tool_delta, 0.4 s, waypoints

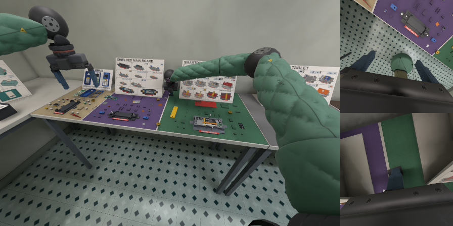R 17 471 873, 7 90 43, 99 0 -16, 0. L -384 209 462, 0 100 0, 98 0 17, 110. Base. Camera 487, 0 62 79, 100 0 0

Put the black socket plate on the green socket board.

R484502494500500500501 L500500500 B500500500
